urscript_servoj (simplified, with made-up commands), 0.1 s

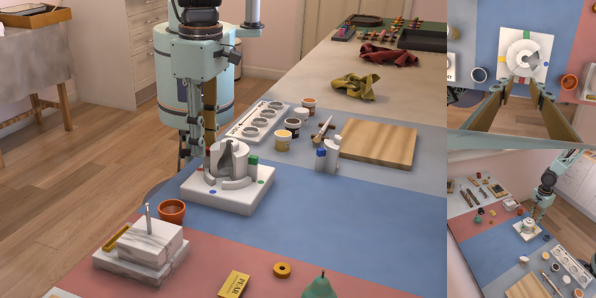R joints -2 40 120 1 20 118, 691 20 111, 1 1 -100, 89 -46 1, 44. Torso joints 153. Base. Camera 1586 12 558, -89 5 -46, 6 100 0
servoj([-0.0276, 0.6908, 2.0868, 0.0153, 0.3540, 2.0616])
rq_move(191)
set_torso([0.153])
set_base([0.000, 0.000, 0.0000])

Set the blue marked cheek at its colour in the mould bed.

servoj([-0.0275, 0.6565, 2.0810, 0.0139, 0.3946, 2.0631])
set_base([0.000, 0.000, -0.0001])
